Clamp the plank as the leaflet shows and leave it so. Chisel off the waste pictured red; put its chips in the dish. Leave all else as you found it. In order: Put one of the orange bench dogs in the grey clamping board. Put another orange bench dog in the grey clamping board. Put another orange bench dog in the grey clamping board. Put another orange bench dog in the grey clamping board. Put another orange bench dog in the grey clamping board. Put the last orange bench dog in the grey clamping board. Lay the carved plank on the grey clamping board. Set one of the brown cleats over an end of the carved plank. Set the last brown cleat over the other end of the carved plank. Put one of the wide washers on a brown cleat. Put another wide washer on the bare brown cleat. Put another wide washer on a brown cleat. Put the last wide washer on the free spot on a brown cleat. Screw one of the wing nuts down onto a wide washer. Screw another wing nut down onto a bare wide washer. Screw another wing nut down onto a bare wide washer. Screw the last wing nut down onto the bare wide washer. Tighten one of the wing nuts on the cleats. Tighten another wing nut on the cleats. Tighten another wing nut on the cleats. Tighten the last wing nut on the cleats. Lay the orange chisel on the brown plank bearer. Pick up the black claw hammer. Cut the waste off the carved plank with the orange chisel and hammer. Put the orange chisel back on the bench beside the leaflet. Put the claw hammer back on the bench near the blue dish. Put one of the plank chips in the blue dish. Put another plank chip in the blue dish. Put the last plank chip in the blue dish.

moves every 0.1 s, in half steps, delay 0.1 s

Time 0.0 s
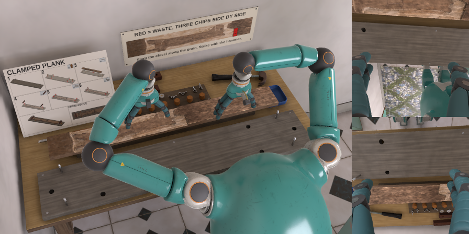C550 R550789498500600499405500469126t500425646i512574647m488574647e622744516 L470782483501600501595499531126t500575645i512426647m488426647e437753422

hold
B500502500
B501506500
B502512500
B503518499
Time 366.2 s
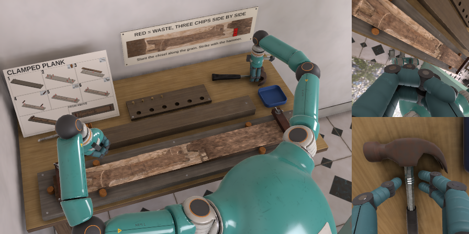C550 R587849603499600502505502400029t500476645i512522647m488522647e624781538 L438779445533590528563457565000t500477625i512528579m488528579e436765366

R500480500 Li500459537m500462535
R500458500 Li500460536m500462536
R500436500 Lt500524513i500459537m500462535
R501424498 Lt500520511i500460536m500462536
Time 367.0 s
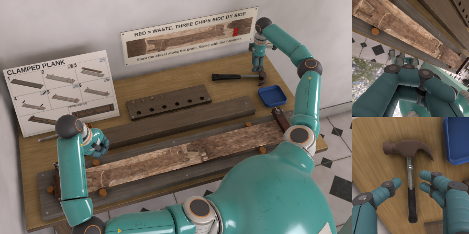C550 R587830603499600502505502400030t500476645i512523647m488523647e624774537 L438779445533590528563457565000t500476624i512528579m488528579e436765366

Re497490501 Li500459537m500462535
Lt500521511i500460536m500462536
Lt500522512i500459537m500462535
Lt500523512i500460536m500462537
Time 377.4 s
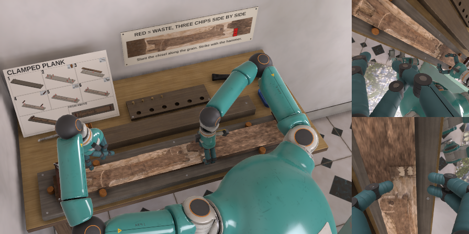C550 R524832477499600503530504405054t500464635i512535635m488535635e573764531 L438779445533590528563457565000t500478641i512426647m488507651e436764366

R512538475 Lt500596506
R508536484 Lt500596507m500418497
R504520493 Lm500420498
Lm500420497
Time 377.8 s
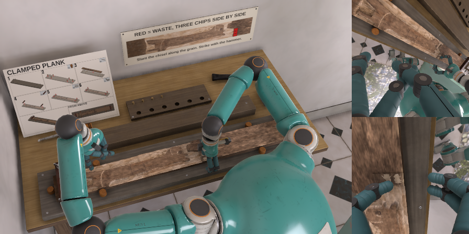C550 R527839472499600503530503405054t500464635i512535635m488535635e569768531 L438779445533590528563457565000t500478641i512426647m488508651e436765366

Lt500596506
Lt500595506m500418499
Lt500595505m500416501
Lm500457493
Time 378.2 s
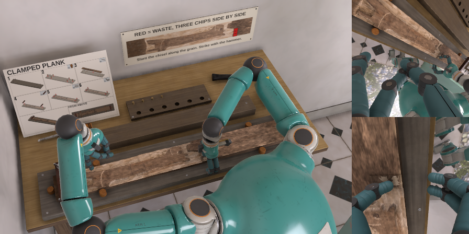C550 R527839472499600503530503405054t500464635i512535635m488535635e570768531 L438779445533590528563457565091t500548655i512426647m488453655e436764366

R499500502 Lt500517494m500484495
Lt500508496m500491497
Lt500504498m500495498
Lt500501499
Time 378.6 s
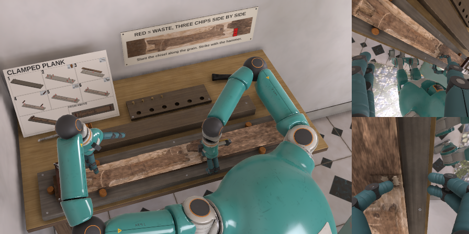C550 R527839472499600503530503405054t500464635i512535635m488535635e570768531 L438779445533590528563457565126t500577646i512426647m488425648e436764366

Lm500500499
Lt500499500
R500502500 Lm500501499
R500504500 Lt500499500
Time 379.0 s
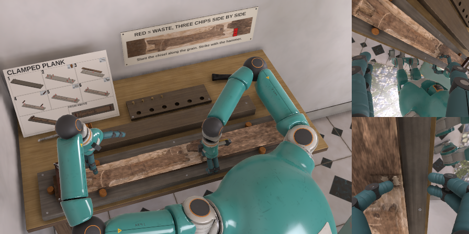C550 R527839472499600503530503405054t500464635i512535635m488535635e570768531 L438779445533590528563457565126t500576645i512426647m488425647e436764366

R500504500
R500504500 Lt500499500
R500504500
R500506500
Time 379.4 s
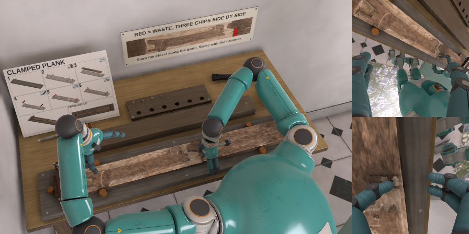C550 R527840472499600503530503405054t500464635i512535635m488535635e569768531 L438779445533590528563457565126t500575645i512426647m488426647e436764366

R500506500
R500500500
hold
hold
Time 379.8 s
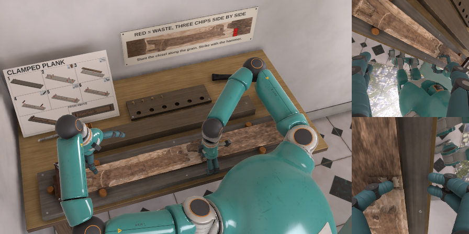C550 R527841472499600503530503405054t500464634i512535635m488535635e569768531 L438779445533590528563457565126t500575645i512426647m488425647e436765366

hold
hold
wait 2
R501500498
R502502497501502498500
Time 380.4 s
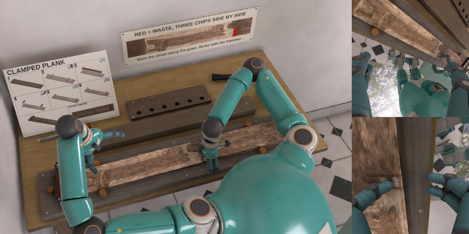C550 R527841472499600503530503405054t500464634i512535635m488535635e569768531 L438779445533590528563457565126t500575645i512426647m488425647e436764366

R502504494t500499499
R502504494
R502502494
R499502494
